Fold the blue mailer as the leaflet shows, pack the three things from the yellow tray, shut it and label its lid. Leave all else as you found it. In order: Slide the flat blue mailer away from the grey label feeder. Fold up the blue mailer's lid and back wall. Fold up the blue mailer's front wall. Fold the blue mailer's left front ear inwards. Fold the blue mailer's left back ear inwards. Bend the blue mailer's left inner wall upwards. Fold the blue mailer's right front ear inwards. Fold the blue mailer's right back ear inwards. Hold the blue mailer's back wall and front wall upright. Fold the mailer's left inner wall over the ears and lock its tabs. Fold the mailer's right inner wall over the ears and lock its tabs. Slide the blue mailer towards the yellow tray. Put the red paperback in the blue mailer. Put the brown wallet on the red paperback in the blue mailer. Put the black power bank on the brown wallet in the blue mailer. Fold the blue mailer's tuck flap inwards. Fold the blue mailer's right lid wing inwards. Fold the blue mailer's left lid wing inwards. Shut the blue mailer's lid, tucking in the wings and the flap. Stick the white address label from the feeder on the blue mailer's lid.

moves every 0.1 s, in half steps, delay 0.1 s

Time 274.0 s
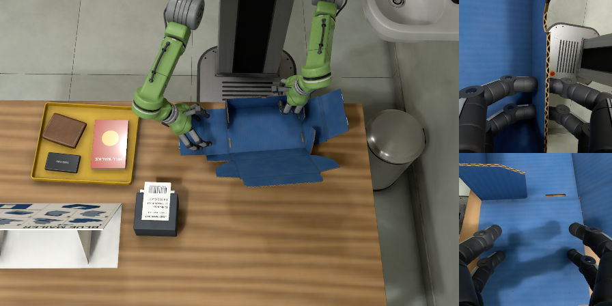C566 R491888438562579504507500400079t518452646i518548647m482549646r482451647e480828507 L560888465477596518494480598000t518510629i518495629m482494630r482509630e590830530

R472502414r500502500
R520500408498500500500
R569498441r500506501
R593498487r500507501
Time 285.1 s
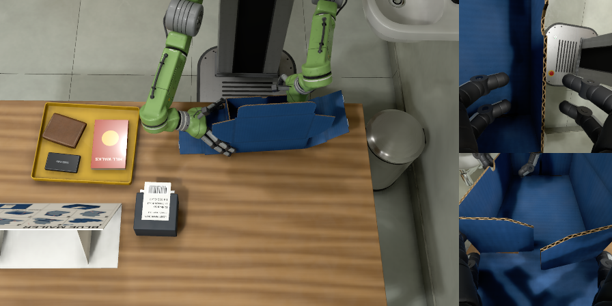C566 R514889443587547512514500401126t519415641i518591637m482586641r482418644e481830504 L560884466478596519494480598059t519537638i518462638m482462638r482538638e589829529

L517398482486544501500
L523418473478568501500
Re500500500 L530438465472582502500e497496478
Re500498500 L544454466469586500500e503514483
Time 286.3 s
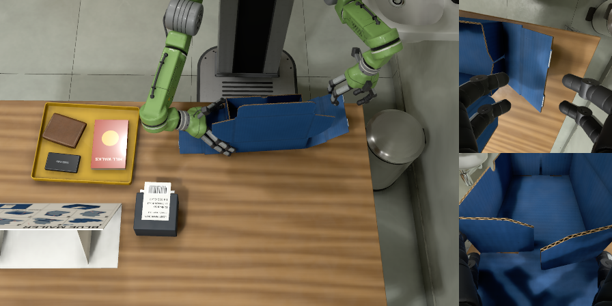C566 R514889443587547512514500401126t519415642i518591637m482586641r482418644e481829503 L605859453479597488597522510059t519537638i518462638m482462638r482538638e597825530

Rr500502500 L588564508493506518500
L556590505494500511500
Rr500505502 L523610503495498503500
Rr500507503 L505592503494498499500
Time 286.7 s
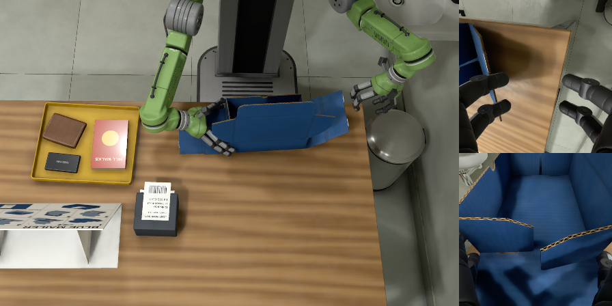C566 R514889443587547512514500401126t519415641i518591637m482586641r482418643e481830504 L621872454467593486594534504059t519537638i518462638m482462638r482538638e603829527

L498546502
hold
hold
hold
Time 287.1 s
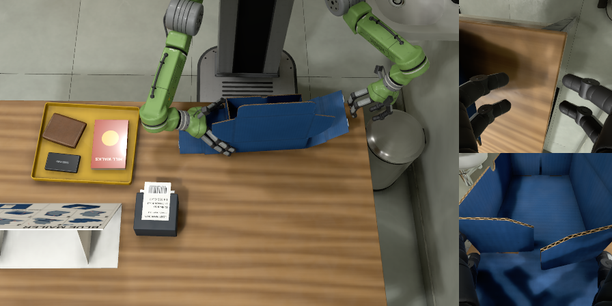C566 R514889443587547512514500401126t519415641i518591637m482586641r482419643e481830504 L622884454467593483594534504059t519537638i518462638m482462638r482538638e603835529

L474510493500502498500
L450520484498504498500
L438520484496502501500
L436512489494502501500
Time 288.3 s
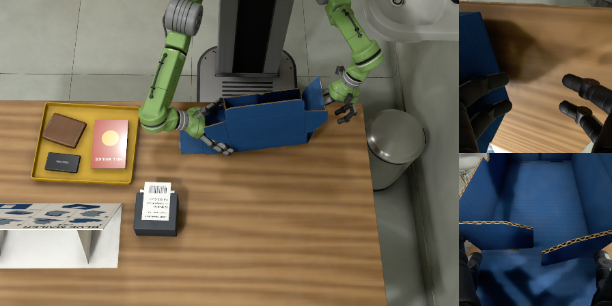C566 R513889443587547512514500401126t518415641i518593636m482583643r482422644e480829503 L591878448473592471596528499059t519537638i518462638m482464638r482538638e594838540

Ri500491505m500494503r500501501 L451450500491492475500
Rr500500501 L447458501490492473500
Rr500499500 L437476501488492474500i500493501
Ri500492505m500491504r500498499 L428494499485492477500i500486502m500493501
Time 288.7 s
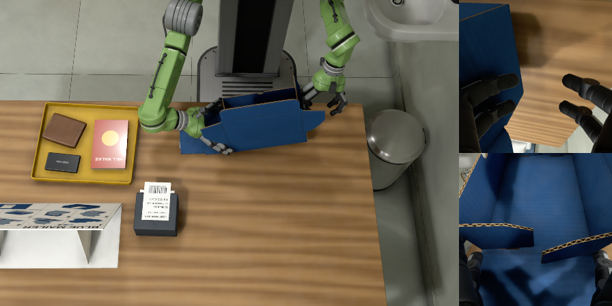C566 R513889443587547512514500401126t518415641i518593635m482582643r482422645e480829503 L583868448489593465599513503048t519537638i518474636m482468638r482538638e593836543

Rr500498498 L428524499484492483500i500477504m500488501
R519502504r500500499 L434548497481494490500i500467506m500485502
Ri500493505m500491504r500502500 L467562499478496492500i500476502m500493500
Rm500493503r500505501 L493562504476498495500i500483501m500501500
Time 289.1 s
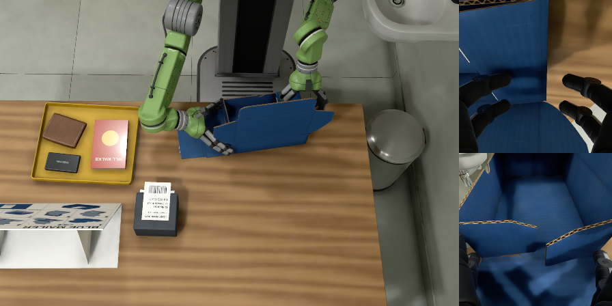C566 R513889443588547511513500401126t519418642i518592636m482582643r482419643e480829503 L569872447503588452600501507061t519538638i518461638m482460639r482538638e593838546

Ri501493504r500506503 L505542505483500497500
Ri501493504m500495503r500506504 L505518503i500498500
Rt499507503i501493504m500496502 Li500504500
Li500507500
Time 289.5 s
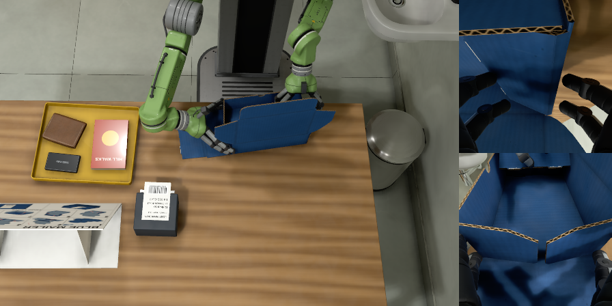C566 R514889443587547512513500401126t520419643i518593635m482582643r482421645e481830504 L569879448503583444600501507073t519537639i518449639m482462639r482538638e596841553

L502502502i500509500
Li500511500
L504502501t500499498i500511501m500503496r500497496
L505510505498496498500t500496494m500505493r500495493
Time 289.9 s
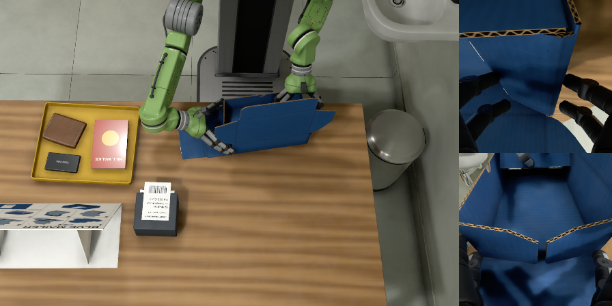C566 R514889443587547512514500401126t519419643i518593635m482582643r482421645e481830504 L569879448504583444600500507069t519537638i518452639m482462638r482538638e596841553

L506520509496490499500m500505493r500495493
L505524513496488499500m500505496r500498498
L505522513496488499500m500505498r500501502
L504518509t500499499
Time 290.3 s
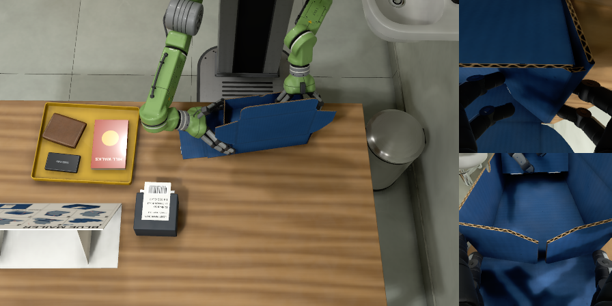C566 R514889443587547512514500401126t519419643i518593635m482582643r482421645e481830504 L570883449508581442599500514059t519533633i518458640m482469631r482533632e597842554

L505512505t500498498m500505500
L507508503t500497498m500505500
L505508503t500497499m500505500
L505508503m500505500
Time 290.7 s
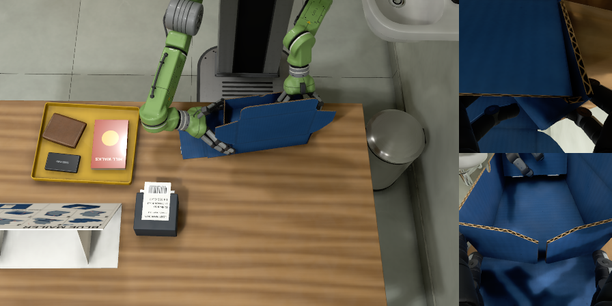C566 R514889443587547512514500401126t519419643i518593635m482582643r482421645e481830504 L571885450509581442599500516055t519531630i518460639m482475631r482535634e598842556

L504508501m500505500
L506506501t500499500m500505500
L506506501m500505500
L504508501t500499500m500501500
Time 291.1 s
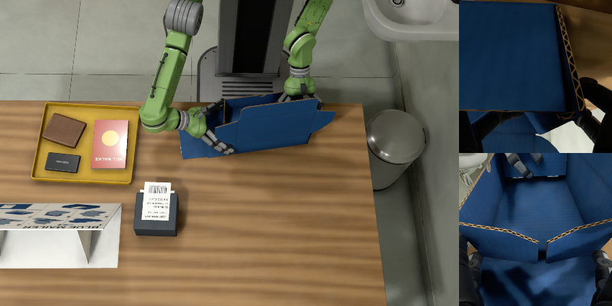C566 R514889443587547512514500401126t519419643i518593635m482582643r482421645e481830504 L572887450509581442599500516053t519529630i518460639m482479631r482535634e598842556

L507508503t500494500m500500499
L507508503t500493500m500499500
L507508503
L504506501t500497500m500500501
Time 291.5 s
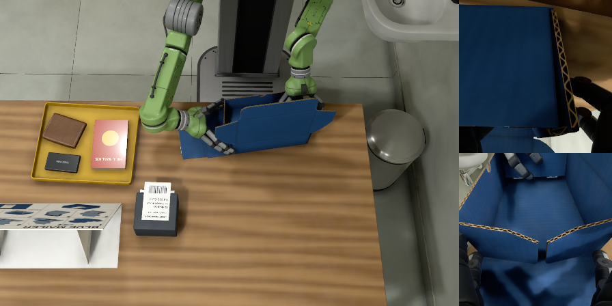C566 R514889443587547512514500401126t519419643i518593635m482582643r482421645e481830504 L572888450509581442599500516046t519523630i518461639m482477630r482535634e598842557

hold
L502504502
Lm500501500
hold
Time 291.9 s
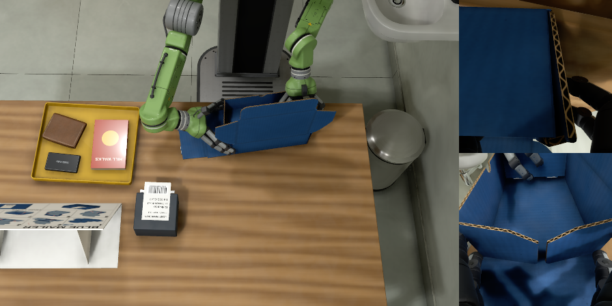C566 R514889443587547512514500401126t519419643i518593635m482582643r482421645e481830504 L572889450509581442599500516044t519521630i518461639m482476631r482535634e598843557

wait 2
L502502502t500503499i500505499m500504498r500496499
Lt500498498i500515497m500512495r500487497
Lt500492495i500526492m500519490r500479492
Lt500489494i500528490m500522488r500477490
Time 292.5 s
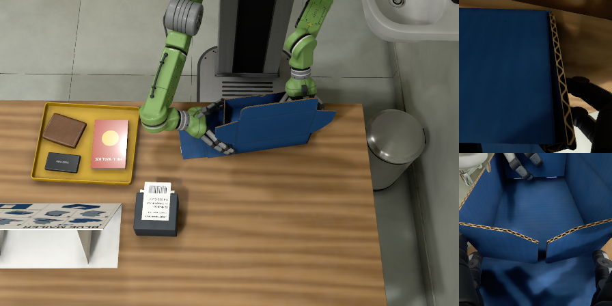C566 R514889443587547512514500401126t519419643i518593635m482582643r482421645e481830504 L573889450509581442599500516036t519521629i518469638m482480629r482527632e598843557

L502500502t500492496i500519493m500516491r500486494
Lt500487497i500510488m500518493r500488493
Li500505490
Lt500487497i500507491m500517494r500488494
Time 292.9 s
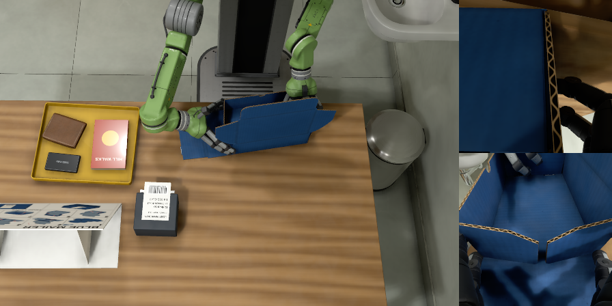C566 R514889443587547512514500401126t519420643i518593635m482582643r482421645e481829503 L573890450509581442599499515006t519513627i518491626m482491626r482513627e598843557

Lt500489496i500502499m500516493r500490495
L498506498t500491496i500499502m500514494r500493497
L498516498t500492496i500497502m500512494r500495497
L498522500500496502500t500493496i500496502m500511494r500496497
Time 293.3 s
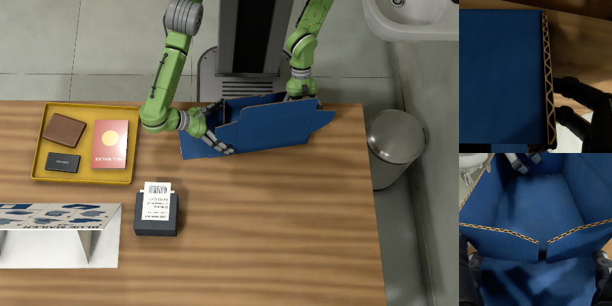C566 R514889443587547512514500401126t519420643i518594635m482582643r482422645e481829503 L573889450509581442599499515006t519512628i518490625m482491628r482513628e598843557

L498528500t500493497i500497500r500497498
L498534502t500494498i500498500m500509496
L498532502t500495499m500509497r500498500
L498536502i500498501m500508497
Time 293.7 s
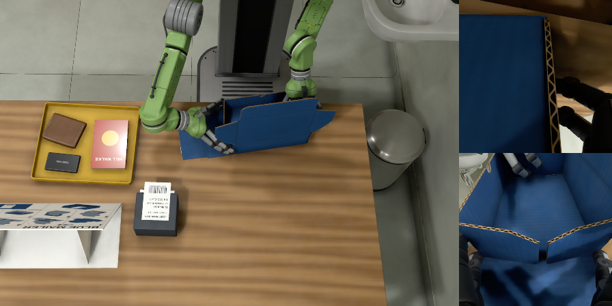C566 R514889443587547512514500401126t519420644i518594635m482582643r482422645e481829503 L573891450510581442599499516010t519512628i518486626m482492627r482513626e598843557

L500540502
L500540502
L500538502496496499500
L502538502r500498499
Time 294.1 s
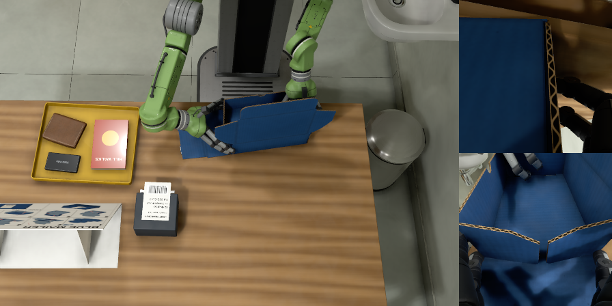C566 R514889444587547512514500401126t519421644i518594634m482582643r482422646e481829503 L573892451508582444599500515012t519513629i518485627m482492628r482514627e597843556

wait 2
L500526500t500497499m500504499r500499500
L500516500t500500499m500501500r500499500
L500506498t500501500i500499500m500499500r500501500
L500496498493498497500t500502500i500498500m500498500r500502500
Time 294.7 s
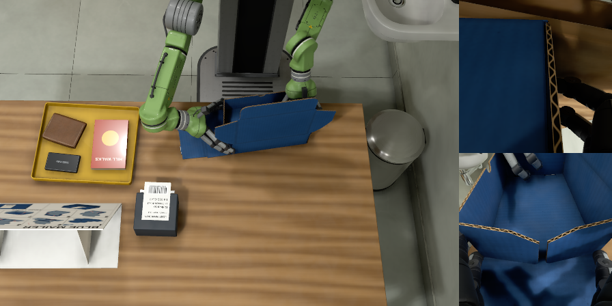C566 R514889443587547512514500401126t519420644i518594635m482582643r482422645e481829503 L573892451508583444599500515014t519514629i518485627m482492628r482514627e597843556

L499488496i500499500
L498482492i500501500
L501484487i500503500
L503490483
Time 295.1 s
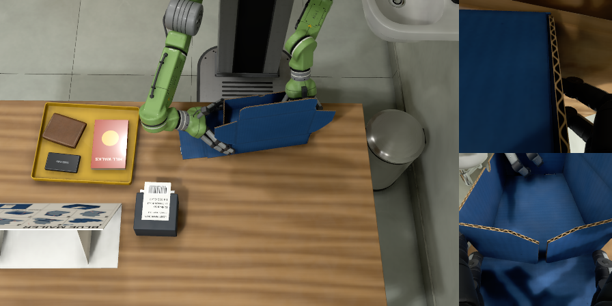C566 R514889443587547512513500401126t519420643i518594635m482582643r482422645e481830504 L573889449509581443599500516016t519516629i518484627m482490628r482516627e597843556

L503496487
L501498496498500500500
Lt500499499
L500500502
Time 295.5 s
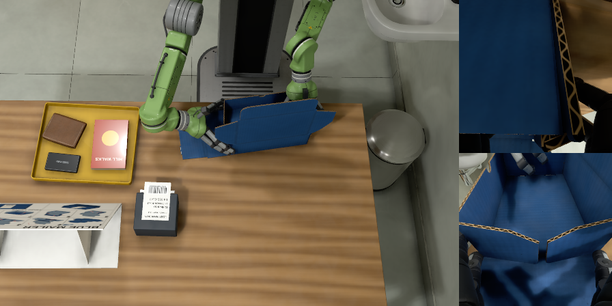C566 R514889443587547512513500401126t519420643i518594635m482582643r482422645e481830504 L573889447509581442599500516014t519516629i518486627m482490628r482516627e597843555

Lt500500501i500499503m500500502r500501503
Li500501504m500502503r500499504
Li500502503r500498503
Lt500500501i500504501m500504501r500496501
Li500505500m500505500r500498500
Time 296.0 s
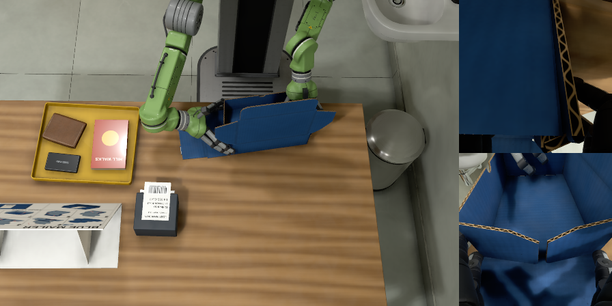C566 R514889443587547512513500401126t519420643i518594635m482582643r482422645e481830504 L573889447509581442599500516014t519516630i518487631m482492631r482516631e597843555

Li500505500m500501500r500500499
Li500505500m500500499
Li500505500
Lt500493497i500507495m500510494r500490496
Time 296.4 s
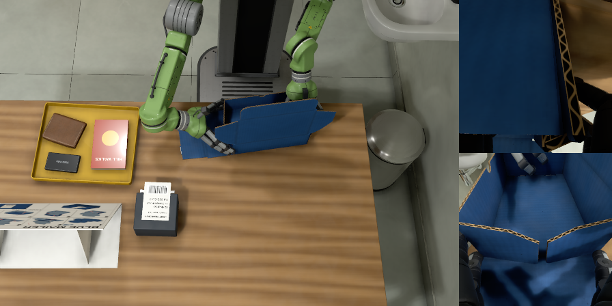C566 R514889443587547512513500401126t519420643i518594635m482582643r482422645e481830504 L573889447509581442599500516009t519516631i518492631m482492631r482516631e597843555

Lt500488493i500514489m500518488r500482490
Lt500485491i500519485m500522485r500477486
Li500518486
Lr500479487
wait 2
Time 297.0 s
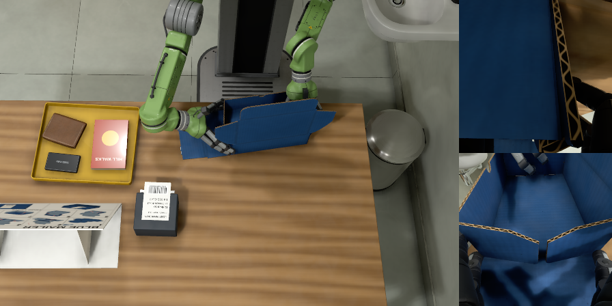C566 R514889443587547512513500401126t519420643i518594635m482582643r482422645e481830504 L573889447509581442599500516004t519514630i518494630m482494630r482514630e597843555

L500506502t500488493i500516488m500518488r500482489
L502512500t500490494i500513490m500516490r500484491
L502520500t500491495i500512492m500515491r500486492
L502526500t500492496i500511493m500513493r500487493
L504532499i500510494
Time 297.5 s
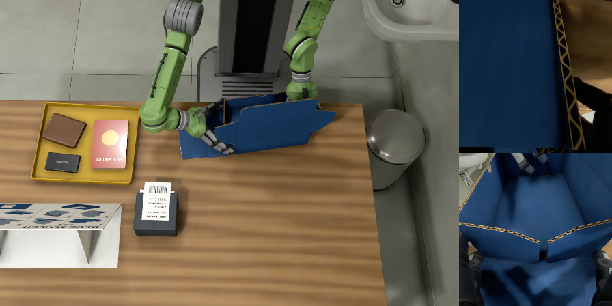C566 R514889443587547512513500401126t519421644i518594635m482582643r482422646e481829503 L573889447509580441599500516005t519514630i518494629m482494630r482514630e597843555

L506538499t499492497i500509495r500488495
L506544501t499493497m500512494
L506546501t500493498i500508496r500489496
L506538501m500511494
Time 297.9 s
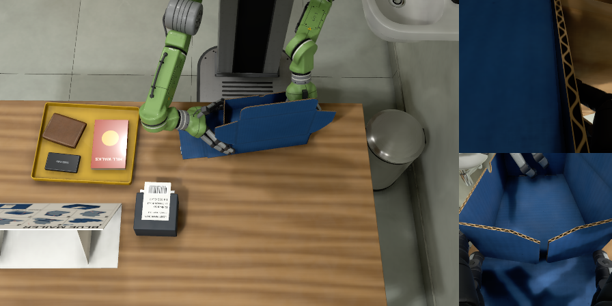C566 R514889443587547512514500401126t519421644i518594634m482582643r482423646e481829503 L573891447509580441599500516005t518514629i518494628m482494630r482515629e597843555

hold
hold
L506538501t500495498i500506497m500509496r500491497
Lt500496499i500505498m500508497r500492498
L506538501i500504499r500493498
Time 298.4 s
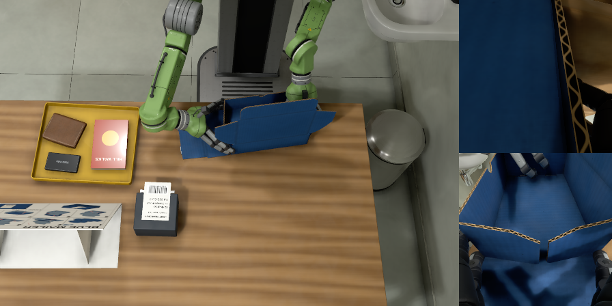C566 R514889444587547512513500401126t519421644i518595634m482582643r482423646e481829503 L573891447509580441599500516005t519515629i518494628m482494629r482515629e596843554

L506538501i500503500m500506498r500494499
Lt500497500
Lr500495499
Li500502499m500505498
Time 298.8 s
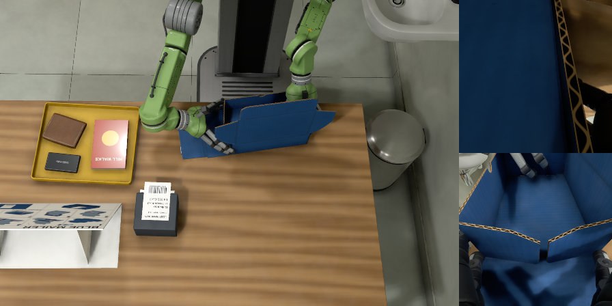C566 R514889444587547512513500401126t519421644i518594634m482582643r482423646e481829503 L573892447509581442599500516005t519515629i518494629m482494629r482515629e596843554

Li500502500m500505499
hold
Lt500497500
Lr500496500
L506538499t500498500i500502500
L506540499i500501500m500504499
L506542501
L506544499
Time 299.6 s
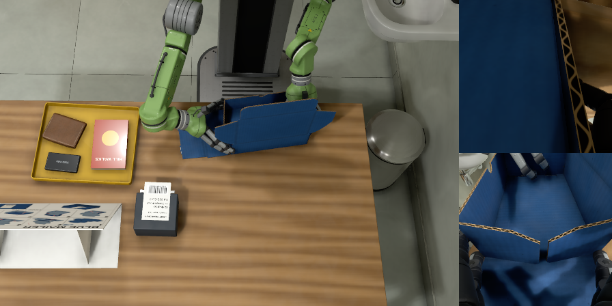C566 R514889444587547512513500401126t519421644i518595634m482582643r482423646e481829503 L573892447509582443599500516006t519515630i518494629m482494630r482515630e596843553

L506546499
L508548498r500496499
L508548498
hold
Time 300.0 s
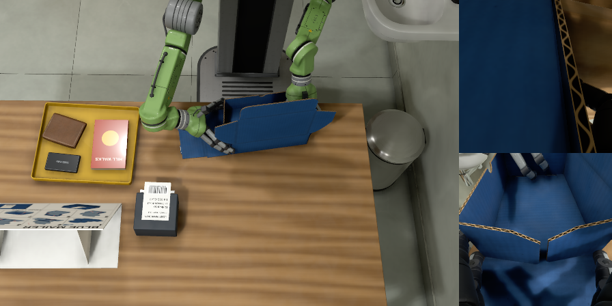C566 R514889444587547512513500401126t519421644i518595634m482582643r482423646e481829503 L573892447509582444599500516006t519515630i518493629m482494630r482515630e596843553

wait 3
L508538498t500499500m500502500r500498500
L506528499t500500499i500501500m500501500r500499500
L506518499t500501500i500499500m500499500r500501500
L506508499t500502500i500498500m500498500r500502500
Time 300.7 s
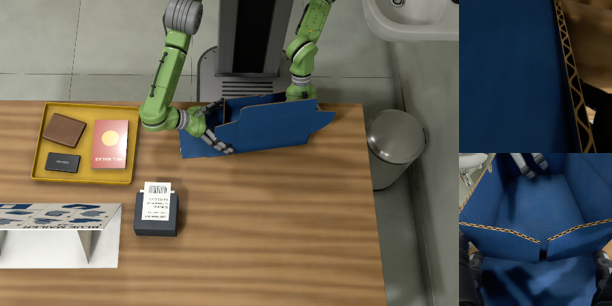C566 R514889444587547512513500401126t519421644i518594634m482582643r482423646e481830504 L573892447509583445599500516007t519516630i518493630m482494630r482516630e596843553

L506500499i500498500
L504492499
L502492502t500499500m500500499r500499500
Li500500499r500498500
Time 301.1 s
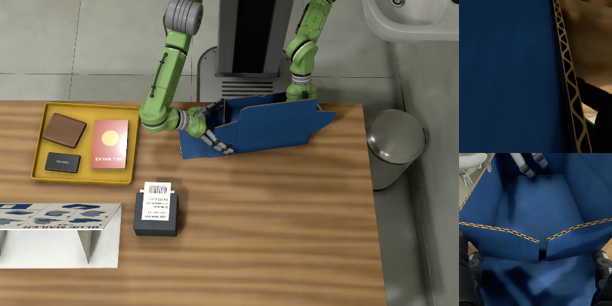C566 R514889443587547512513500401126t519421644i518594635m482581643r482422646e481830504 L573891447509582444599500516011t519518630i518491630m482491631r482517630e596843554

Lr500497500
hold
Lm500501499
hold
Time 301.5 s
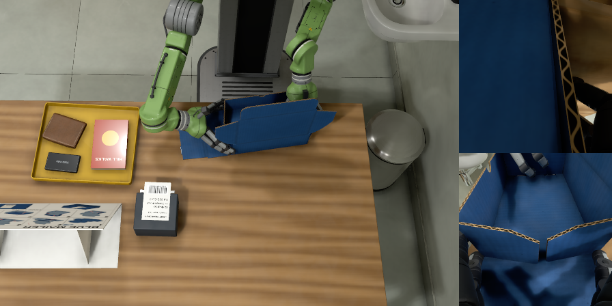C566 R514889443587547512514500401126t519420644i518594635m482581643r482422646e481830504 L574891447510581442599500516011t519517630i518490629m482491630r482515630e597843555

Lr500498499
L500506500
L500512500
L500514502
L500520502
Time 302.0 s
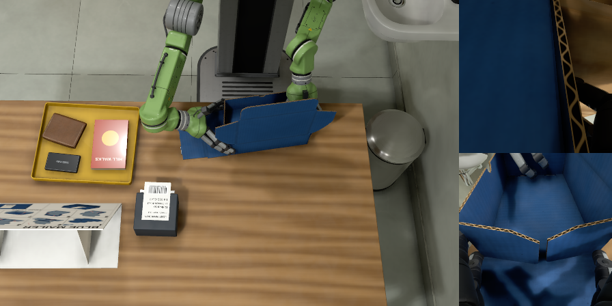C566 R514889443587547512514500401126t519421644i518594635m482581643r482422646e481829504 L573891447509581442599500516010t519517630i518490629m482491630r482515630e596843555

L502524502
L502528502m500501500r500498500
L502534502
L504538501r500497499
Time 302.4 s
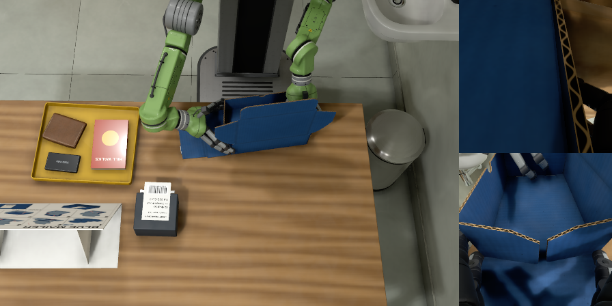C566 R514889443587547512513500401126t519421644i518594634m482582643r482422646e481829503 L573892447509582443599501516010t519517630i518491629m482491629r482515630e596843554

Lr500497499
hold
Lr500496499
Lt500499499
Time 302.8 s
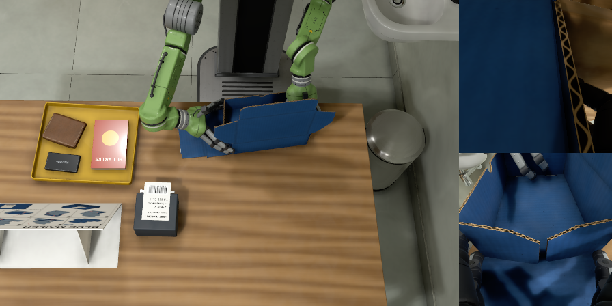C566 R514889444587547511513500401126t519421644i518594634m482582643r482422646e481830504 L573892447508583445599501516011t519517630i518491629m482492630r482515630e596843553

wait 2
Lt500499500i500503501m500499501r500500501
Lt500499501
Li500504501
Lt500496499i500503498m500504498r500495498
Lt500490495i500510493m500512493r500487493
Lt500485491i500517487m500518487r500480487
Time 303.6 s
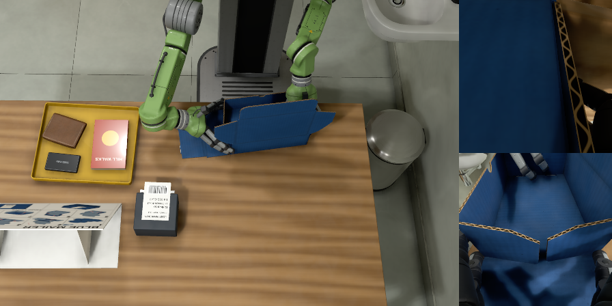C566 R514889444587547511513500401126t519421644i518594634m482582643r482422646e481830504 L573892447508583445599501515007t519515631i518493630m482492630r482515631e595843553

Lt500485490i500518486m500519486r500479486
Lt500486491i500518487
Lm500518487
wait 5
Rt500502501i500496503m500498501r500499499 L504526501t500493496i500510494m500510494r500489494
Rt500499500i500500501m500500501r500500501 L504518501t500501500i500501500m500501500r500499500
Rt500499499i500501499m500501499r500499499 L504510501i500499500m500499500r500501500
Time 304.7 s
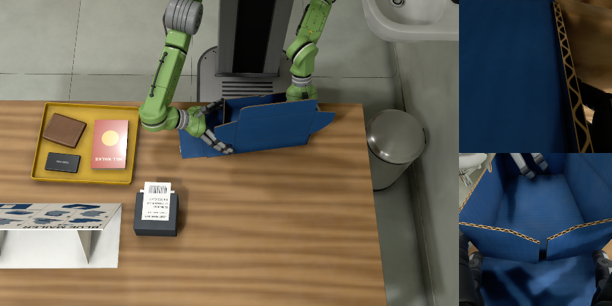C566 R514889444587547511513500401126t519421644i518594634m482582643r482422645e481830504 L573892447508583445599500515005t519514630i518494629m482493629r482514630e595843552

Rt500499499i500502499m500502499r500499499 L504504501t500502500i500498500m500498500r500502500
Rt500498498i500503498m500503497r500498498 L504496501t500502499i500498499m500498499r500502499
R498500498t500497498i500503498m500504497r500497498 L504492501
R470500494t500491494i500503498m500512490r500488491 L502492502m500499499
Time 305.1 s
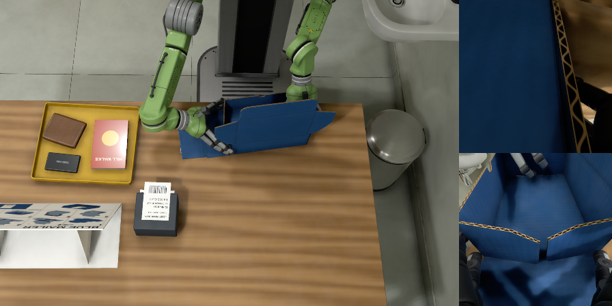C566 R514889443587547511513500401126t519419643i518597633m482583643r482421645e481830504 L573892447509583444599500516009t519516631i518491630m482491630r482516631e596843553

R438498486500498500500t499486489i500503497m500521484r500478484 Lt500499500r500499500
R423498481500496500500t499484487m500524480r500479485 Lr500498500
R423494481500496502500i500502498m500513491r500488491
R425484485500498510500m500506496
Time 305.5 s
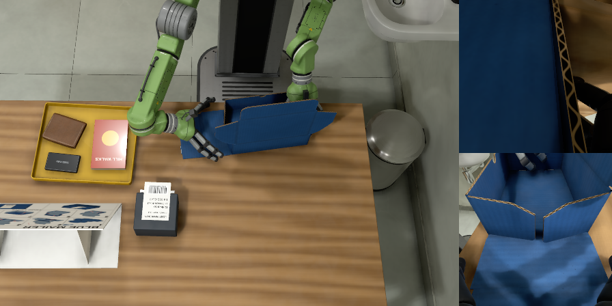C566 R505889441587547513515499401126t519407634i518600630m482596632r482405634e474826497 L574891447509581442599500516011t519517630i518490629m482490629r482516630e596843555

R428474486498500519500m500502499 Lr500499500
R430468488495500524500m500498502
R436468489495498524500e485480499 Lr500499500
R462478494497498517500e491490498
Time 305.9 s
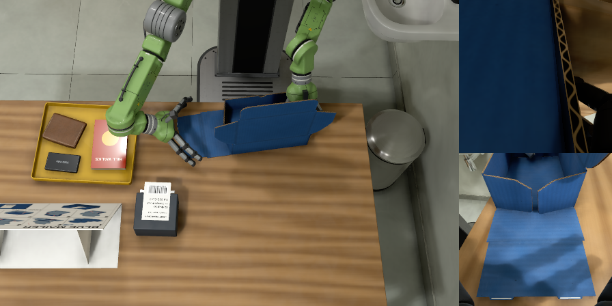C566 R487885437582556513516500401126t518399627i518602629m482604628r482398629e468820493 L573890447510581442599500516010t519516630i518490629m482490629r482515630e597843555

R489492496e498496498
Re500500498
R502500502 Lr500499500
hold
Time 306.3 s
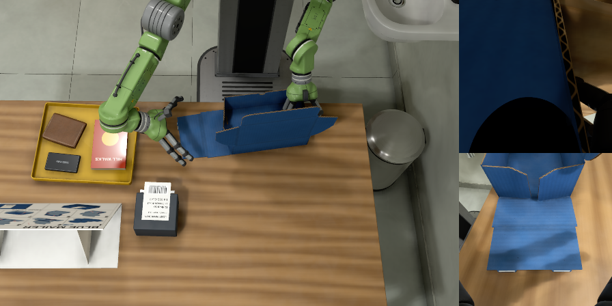C566 R482882436578562513516500401126t518399627i518602629m482603628r482398629e467819493 L573890447510581442599500516011t519516630i518490629m482490629r482515630e597843555

hold
R503498504 Lr500498500
R505498503 L502502502
R504498501 Li500501500
